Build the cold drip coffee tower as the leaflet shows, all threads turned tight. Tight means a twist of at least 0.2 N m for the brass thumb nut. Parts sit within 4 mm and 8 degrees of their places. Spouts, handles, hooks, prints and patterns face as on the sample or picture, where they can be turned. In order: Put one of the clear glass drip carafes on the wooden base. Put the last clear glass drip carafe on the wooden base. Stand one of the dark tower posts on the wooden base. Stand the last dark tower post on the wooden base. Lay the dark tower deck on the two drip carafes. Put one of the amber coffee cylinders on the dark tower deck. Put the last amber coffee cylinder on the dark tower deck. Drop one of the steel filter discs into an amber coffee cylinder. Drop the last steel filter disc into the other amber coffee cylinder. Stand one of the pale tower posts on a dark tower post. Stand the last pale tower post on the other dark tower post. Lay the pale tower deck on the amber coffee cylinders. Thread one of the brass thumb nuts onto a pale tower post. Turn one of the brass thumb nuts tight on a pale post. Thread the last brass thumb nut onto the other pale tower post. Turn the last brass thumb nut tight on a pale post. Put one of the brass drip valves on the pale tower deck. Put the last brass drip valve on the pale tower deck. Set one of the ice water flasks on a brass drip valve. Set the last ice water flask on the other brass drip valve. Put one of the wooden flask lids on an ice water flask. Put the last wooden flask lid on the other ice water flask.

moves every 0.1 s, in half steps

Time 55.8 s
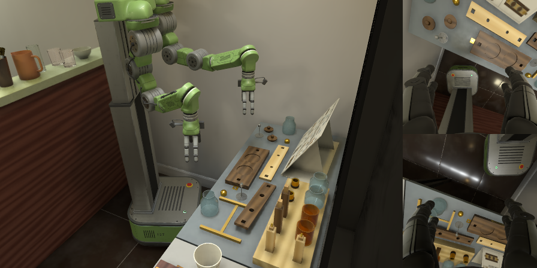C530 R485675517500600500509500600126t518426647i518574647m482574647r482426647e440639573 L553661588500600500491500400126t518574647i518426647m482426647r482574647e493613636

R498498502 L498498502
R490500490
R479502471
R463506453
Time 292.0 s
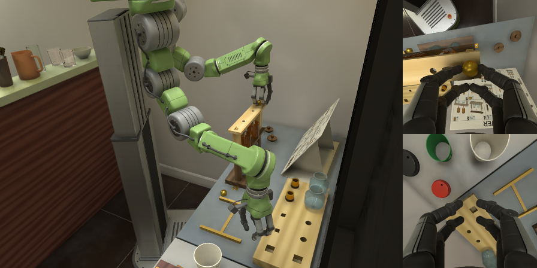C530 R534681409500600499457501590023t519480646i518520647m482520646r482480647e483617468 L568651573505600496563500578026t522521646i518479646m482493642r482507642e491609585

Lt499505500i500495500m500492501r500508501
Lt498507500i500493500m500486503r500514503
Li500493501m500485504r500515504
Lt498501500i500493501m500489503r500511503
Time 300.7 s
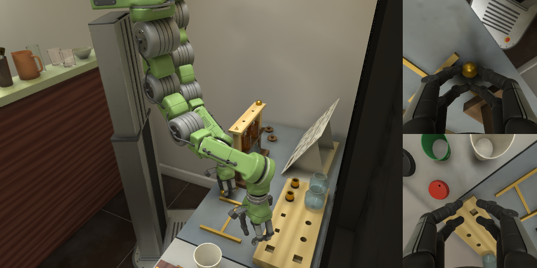C530 R534686409500600499457500590023t519480646i518520647m482520646r482480647e483622469 L519720502507600502472500596023t519518646i518480647m482494642r482506642e482631566

L500420502
L500402504500498500500
L500394504500496500500
L502392504
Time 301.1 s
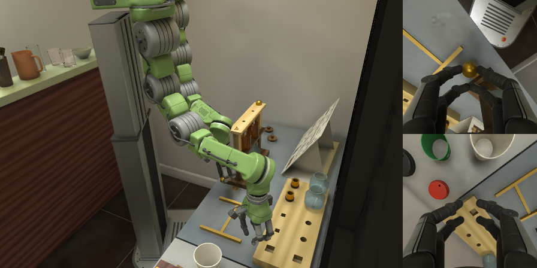C530 R534686409500600500457500590023t519480646i518520647m482520646r482480647e483622469 L519701503507600501471501596023t519518646i518480647m482494642r482506642e480632571

L502392504502496500500
L502392504502496500500
L502390504502496500500
L502390504502494500500
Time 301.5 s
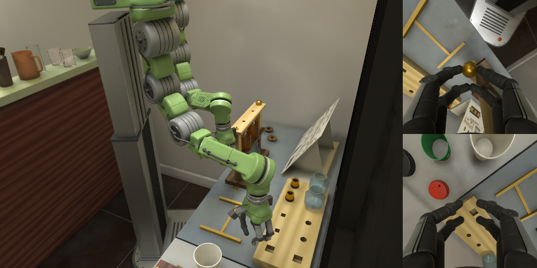C530 R534686409500600500457500590023t519480646i518520647m482520646r482480647e483622469 L520677504507600501468501595023t519518646i518480647m482494642r482506642e480630570

L504392508502492500500
L506396512502488502500
L511404520500478502500
L517416528500470500500
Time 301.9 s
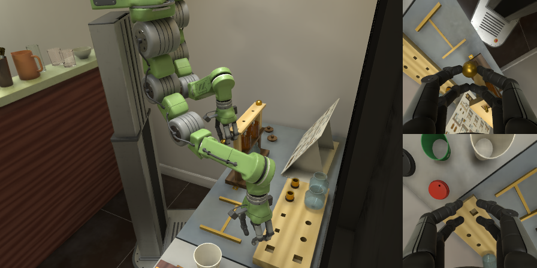C530 R534686409500600500457500590023t519480646i518520647m482520646r482480647e483622469 L521655506506600502458501591023t519518646i518480647m482494642r482506642e482622567

L521438535502466500500
L521458537502464500500
L523468537502462500500
L523474535500462500500
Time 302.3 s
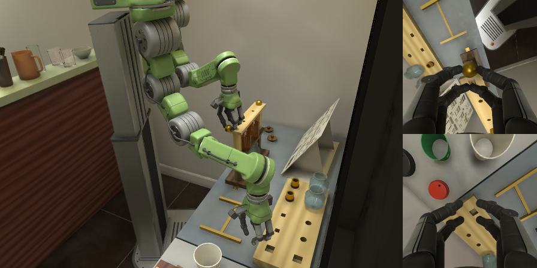C530 R534686410500600500457500590023t519480646i518520647m482520646r482480647e483622469 L526645514505600504436500577023t519518646i518480647m482494642r482506642e483610571

L521478535500462498500
L521480535500464498500
L519484534502468500500
L515490530502472500500
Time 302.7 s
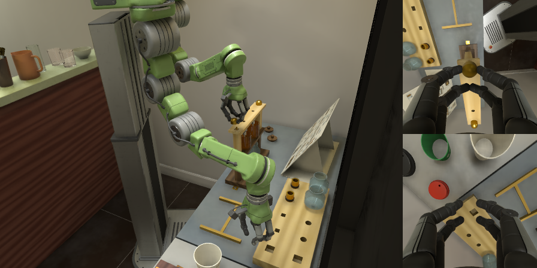C530 R534686409500600500457500590023t519480646i518520647m482520646r482480647e483622468 L531641521504600506418500557023t519518646i518480647m482494642r482506642e483605573

L509506520500480500500e500496508
L504520512500488500500e498506506
L500526506e498510504
L500522502
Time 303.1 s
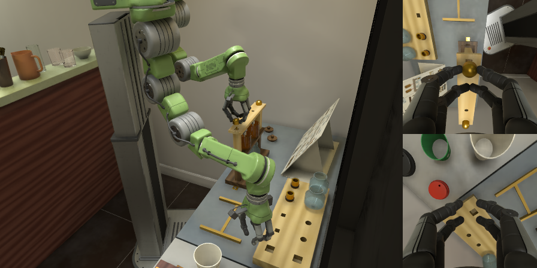C530 R534686409500600499457501590023t519480646i518520647m482520646r482480647e483622469 L533643523503600506412500548023t519518646i518480647m482494642r482506642e482606575

L498512500
L498502502
hold
hold
hold
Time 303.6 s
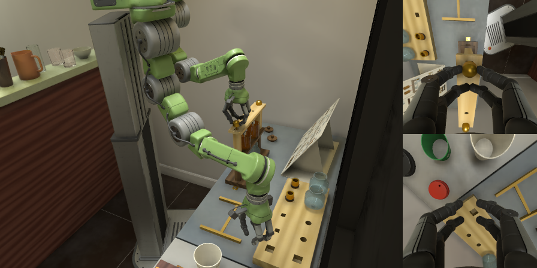C530 R534686409500600499457501590023t519480646i518520647m482520646r482480647e483622469 L533646523503600506412500548023t519518646i518480647m482494642r482506642e482607575

L498504502
L500508502
L500510502
L498508502e498500502
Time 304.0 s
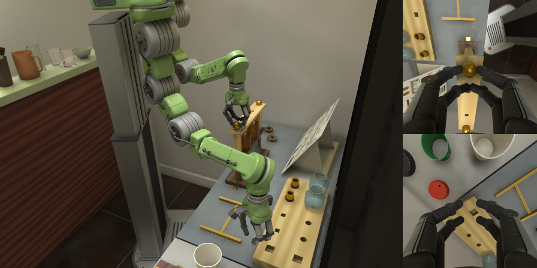C530 R534686409500600499457501590023t519480646i518520647m482520646r482480647e483622469 L533648523503600506412500548023t519518646i518480647m482494642r482506642e482608575

L498506502e498498504
L498508502e498500502
L498508502
L498508502
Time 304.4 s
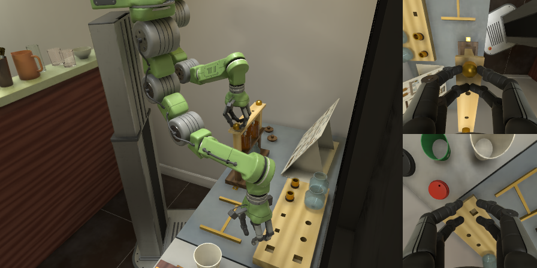C530 R534686409500600499457500590023t519480646i518520647m482520646r482480647e483622469 L533650523503600507412500548023t519519647i518480647m482494642r482506642e482608575

L498506502
hold
hold
L496492504500500500500
L496482504
